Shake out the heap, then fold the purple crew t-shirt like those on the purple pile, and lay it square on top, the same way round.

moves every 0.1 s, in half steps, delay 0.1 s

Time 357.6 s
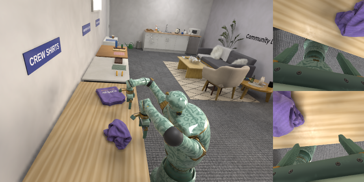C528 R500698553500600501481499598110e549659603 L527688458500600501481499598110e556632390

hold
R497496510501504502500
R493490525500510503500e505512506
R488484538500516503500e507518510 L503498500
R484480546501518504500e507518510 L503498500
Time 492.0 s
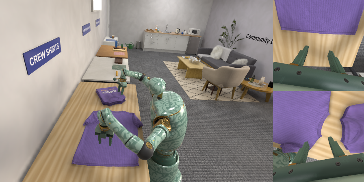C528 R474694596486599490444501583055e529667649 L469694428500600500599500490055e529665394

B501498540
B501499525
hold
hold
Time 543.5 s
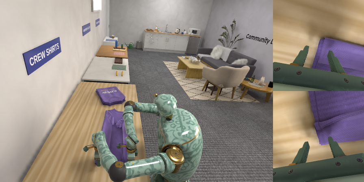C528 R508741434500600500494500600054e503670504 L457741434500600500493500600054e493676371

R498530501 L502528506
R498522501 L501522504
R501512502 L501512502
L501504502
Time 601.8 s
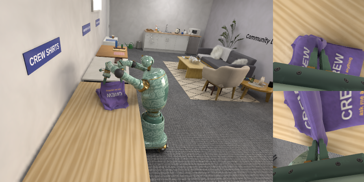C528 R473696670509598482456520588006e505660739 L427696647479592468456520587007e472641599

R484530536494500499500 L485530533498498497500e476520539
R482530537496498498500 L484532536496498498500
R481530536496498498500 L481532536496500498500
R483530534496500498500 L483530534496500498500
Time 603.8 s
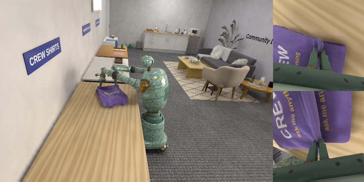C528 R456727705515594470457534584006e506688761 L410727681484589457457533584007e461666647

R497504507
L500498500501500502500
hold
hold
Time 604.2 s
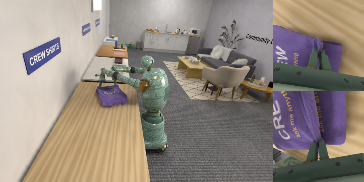C528 R455729707516594469457535583006e506689762 L408729683484588456457534584007e462669651

hold
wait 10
R502498499 L503498498
R501498494 L503498493 B501498500
R502498489 L502498489 B502495500
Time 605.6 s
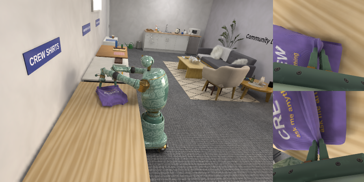C528 R455729707516594469457535584006e506689762 L409729683484588456457534584007e462669651

R502500486 L501500484 B503493500
R504500482 L502500482 B504492500
R504498475 L502498476 B505490500
R503498473 L503498473 B506488500
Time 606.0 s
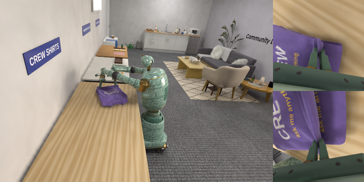C528 R455729707515594469457534584006e506689763 L409729683484588456458534584007e461668650

R503498473 L505498472 B507487500
R503500470 L505500469 B507487500
R504500468 L503500466 B507486500
R504498468 L503498466 B507486500
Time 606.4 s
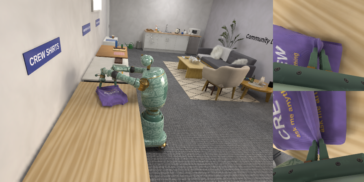C528 R455729707515594469457534584006e504689765 L408729683484588456457534584007e459665649

R504498468 L505498469 B507486500
R503498470 L505500469 B506487500
R503498470 L503500470 B506487500
R504498475e496506481 L504498475 B506489500
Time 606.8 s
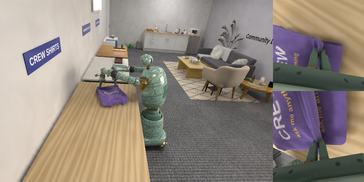C528 R455729706516594469457534584006e502688767 L408729683484588456457534584007e457664648

R504500478 L503498480499500498500 B505490500
R502500482 L502498482 B504492500
R502498486 L504498485 B503494500
R503498490 L503498490 B502496500
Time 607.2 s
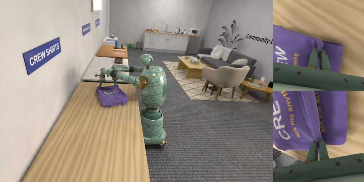C528 R454729707516594469457534584006e501689768 L408729683484588456458534584007e457663649

L501500494
hold
L502498499
hold
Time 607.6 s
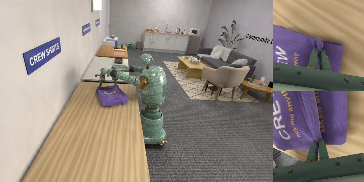C528 R455729706515594469457534584006e501689768 L408729683484588456458534584007e457663648

hold
hold
R501500504 L501500504
R499502508497500500500 L499502508499500498500
R495504514496500498500 L496504515498500497500
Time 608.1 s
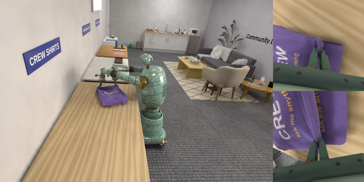C528 R455729707515594469457534584006e501689769 L408729683484588456458534584007e457663649

R494506516496500498500 L494504516496500498500
R496508518496500498500 L494506519496498498500
R495508521496500498500 L494506519496498498500
R494508522496500498500 L494506519498500497500
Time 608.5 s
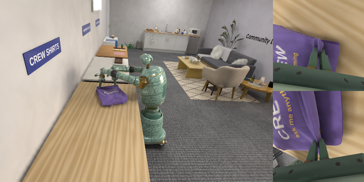C528 R453731710517593466458538582007e502691770 L407731687487588454458537583007e457665655

R494506519 L494506519498500497500
R496506518496500498500 L494506519496500498500
R496506518 L496506518496500498500
R494506516499500498500 L497506517
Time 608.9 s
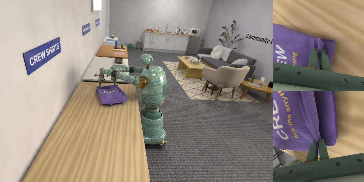C528 R452732714518591464458540581007e502692772 L406732690489587451459540582007e457669662

R495504511499500498500 L498504514499500498500
R497502507
hold
hold
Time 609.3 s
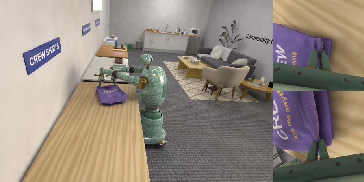C528 R451733716519591462459542581007e502693773 L405733693491586450459543581008e458672667

hold
hold
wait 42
R501498504 L498500504
R500496507 L499500508
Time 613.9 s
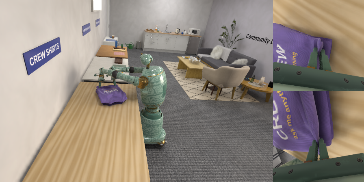C528 R451733717519591462459542581007e502693773 L405733693490586450459543581008e458672667

R500496510 L498498511
R500496510500500500503 L498498511503500500505
R500494507 L497496507
R500494503500500500508 L498496504500500500510
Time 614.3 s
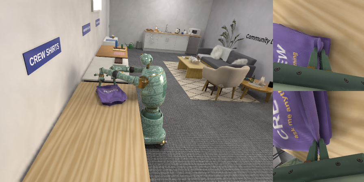C528 R451733718519591463459542581010e503692774 L405733695491586450459542581008e459672670

R501494502 L498494501
R501494502500500500508 L501494502500500500509
R501494502 L501494502
R500494500 L500492503501500502500
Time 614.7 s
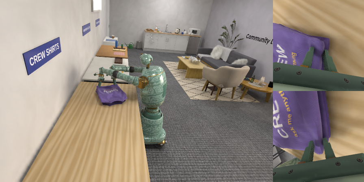C528 R451732719519591462459542581026e503692775 L405732696491586450459542581027e459673671

R498488504501500502500 L497488507504500502500
R497482510505500504500 L497482510505500504500
R493476515508500504500 L494476512505500504500
R493474517508500504503 L492472516508500504500
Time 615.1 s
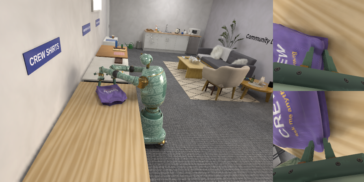C528 R450729720518591464459541581026e503690775 L404730697490587452459540582027e459671671

R493472517508500504500 L491470519511500505500
R493472517511500505500 L493470517509500506500
R493474515508500504500 L493474515508500504500
R495478511507500503503 L494478509507500503505
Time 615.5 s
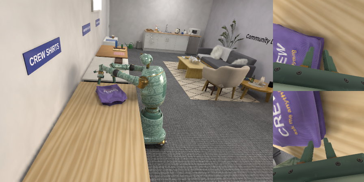C528 R448724724515594470457534584029e502685775 L402724701487590458457533584027e460669672

R504480505505502504500 L501480494504502502500
R516480496505502504504 L510480476504506502505
R527478493506502501500 L516478461506508501500
R530474493506502501506 L517474456507510500505
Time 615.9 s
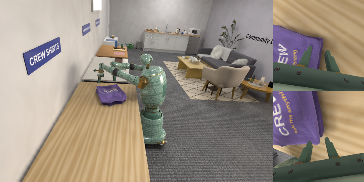C528 R449719725513596474457529586036e502681776 L402720700485591461458529586037e459665667

R531472492507502503500 L519472452509510499500
R534468493507504503506 L521470448509510499506
R536464491507504503500 L524466444509512499500
R537464490508504501507 L523464439507514500507
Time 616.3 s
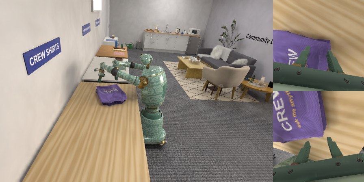C528 R455713724510597478459524588048e504677780 L405714690482593468465524591048e458657648

R541462488510504503500 L523462436509514499500
R542460490510504503507 L525460435510514500507
R543460488510504503500 L526458434510514500500
R543458488510504503506 L526460434509514499507
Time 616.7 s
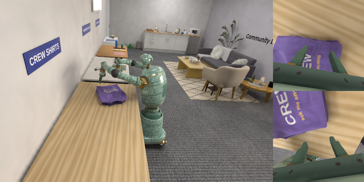C528 R463705721507598484461518590062e506668782 L410706677478595477475518595062e461653628

R542458490510504503500 L525460432509514499500
R542460490508504501507 L525460432509514499506
R542462490507504503500 L525462435509514499500
R540462491508504504505 L524462438509514499505
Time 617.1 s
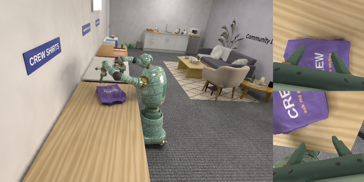C528 R472697719504599490464511593075e508658782 L415697663476596486485511598075e468653610

R536464491510504503500e510464490 L522464445510512500500
R533468491508504501505e511468487 L521466448507512500505
R530472491506502501500e514466492 L519470452507510500500
R530472493506502501503e516464491 L516472457507510500503
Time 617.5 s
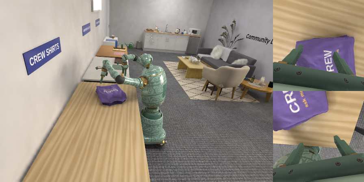C528 R479689717501600496466504594085e511650781 L419689650474596495495504600085e476656597

R525474494506502501500 L515474462504508499500
R521480495504502502500 L514480468503506500500
R513490498 L507488483503504500500
L503496493
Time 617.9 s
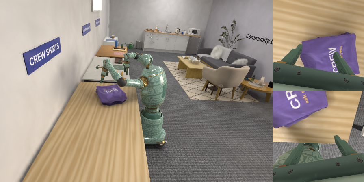C528 R485684715500600500468500595088e514643779 L422684642474597500501500600088e481659590

hold
R500498500
R502502496 L500502500499498498500
R510524476500498500500 L490522493500490497500
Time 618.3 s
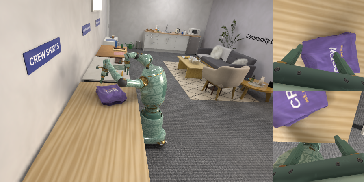C528 R485684715500600500468500595088e514643779 L423684641474597501502499600088e481659590

R514548455502494499500 L477546485501480494500
R517558441502492499500 L469560478501474492500
R518560440500492500500 L469560478501472492500
R521560443498492501500e471540459 L472558478501472494500
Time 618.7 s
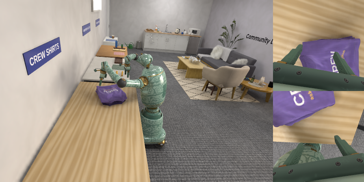C528 R487692707501600501464500593088e511647774 L418692638478598499490499599088e480662590

R521558443498492501500e474542457 L473558480501474494500e497508502
R520558442500492500500e478540452 L470560479501474494500e486518508
R520560442500492500500 L470558479500474493500
R520558442498492501500 L472558478501474492500
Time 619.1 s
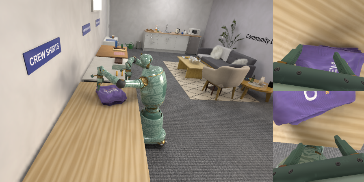C528 R491705694501600501459500591088e505655764 L412705634484599496470499595088e477665592

R520558446498494501500 L474556481501476494500
R513554466500496500500 L483552490500484497500
R503550488 L495550496
R499548498 L503546500
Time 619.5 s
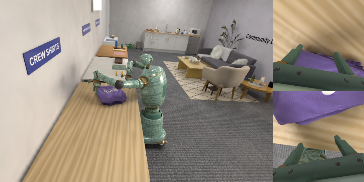C528 R494717684500600501455499589088e502662755 L406718630490599494455501589088e473668595

R500546500498500501500e491544501 L503546500
R500546500e492542503 L503548500
R500548500 L503548500
R500548500 L503546500
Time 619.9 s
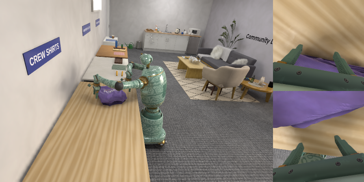C528 R494728684500600501455499589088e501670755 L406728630490599494455501589088e473672594

R499546498 L503546500
R499546498 L503546500
R500544500 L503544500
R500526500 L502526499
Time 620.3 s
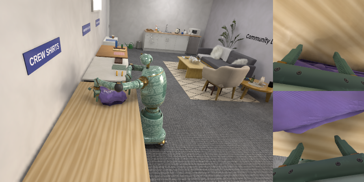C528 R494738683500600501455499589088e500677754 L407738630490599494455501589088e473675594

hold
hold
L501498502
hold
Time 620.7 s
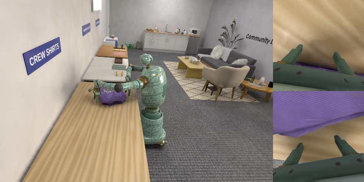C528 R494742683500600501455499589088e500680754 L407742630489599494455500589088e473677594

R499500498 L504498502
R496498498 L507498503
R495498496 L511498505
R492498496 L511498505
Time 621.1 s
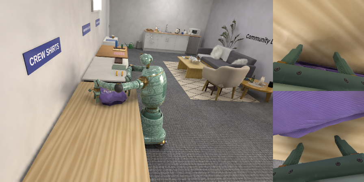C528 R493742683500600501455499589088e500680754 L407742631489599494455500589088e473677594

R492498496 L512498506
R492498496 L512498506
R492498496 L512496506
R494498495 L512496506
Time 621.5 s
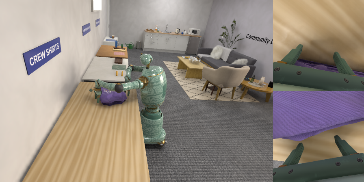C528 R491742682500600501455499589088e500680753 L410742632489599494455500589088e474677593

R494498495 L512498506
R494498495 L512498506
R492498496 L511498505
R492498496 L511498505
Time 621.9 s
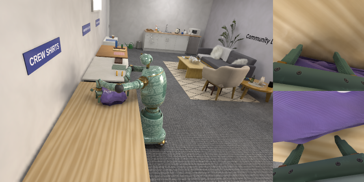C528 R489741681500600501455499589088e500680752 L412741633489599494455500589088e475676592

R492498496498500501500 L512498506
R492498496 L512498506
R492498496 L512498506
R494498495 L511498505
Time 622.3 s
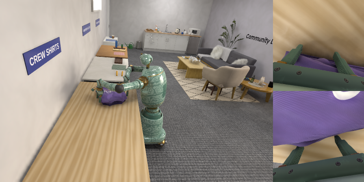C528 R487741680500600500455500589088e500680751 L414741634489599494455500589088e475676591

R494498495 L511498505
R494498495 L512498506
R494498495 L512498506
R492498496 L512498506
